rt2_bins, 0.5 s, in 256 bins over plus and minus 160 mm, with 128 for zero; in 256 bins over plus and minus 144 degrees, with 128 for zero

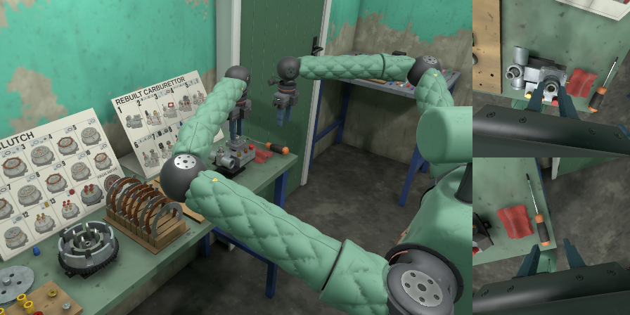R 732 -369 972, 0 0 -100, -2 -100 0, 46. L 801 -155 975, 0 0 -100, -1 -100 0, 27. Base. Camera 49 835 1626, 52 -68 -52, -79 -61 2

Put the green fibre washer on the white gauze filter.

0 128 128 128 128 128 128 149 132 152 155 128 128 128 192 128 128 128
